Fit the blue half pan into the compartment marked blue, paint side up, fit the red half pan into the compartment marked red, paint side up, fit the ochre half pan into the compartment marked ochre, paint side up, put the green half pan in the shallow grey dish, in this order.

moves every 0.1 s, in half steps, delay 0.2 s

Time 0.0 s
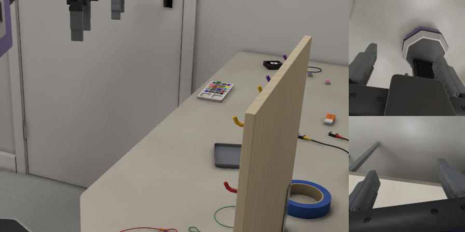C522 R450589595500600500502500600094e399533528 L462600700500600500498500400094e389514673

hold
B504500501
B514500504
B528500509
B542501513
B554501517
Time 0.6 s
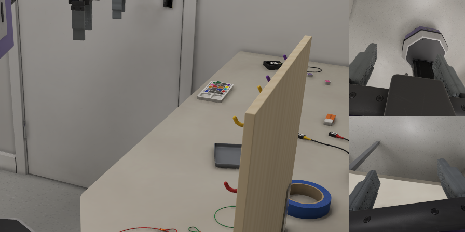C522 R454589596501600500501500600094e405533528 L465599701500600500499500400094e393514673

B563501518
B567501519
B568501520
L499500502 B565501520
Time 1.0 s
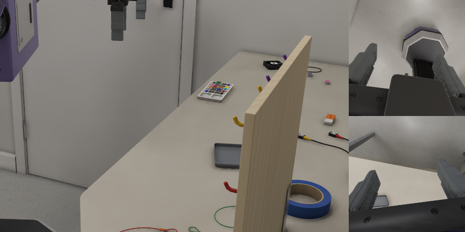C522 R480589601500600500497500600094e433533531 L486600707500600500504500400094e415514675

L499500502 B558501517
B548501515
B536500510
B521500506
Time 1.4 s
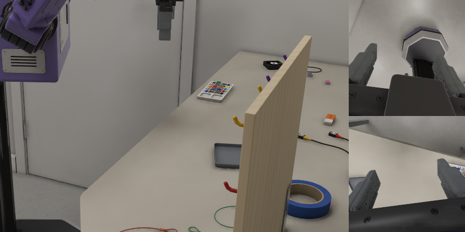C522 R506590608500600500492500600094e462533535 L506600714499600500509500400094e436514679

hold
hold
hold
hold
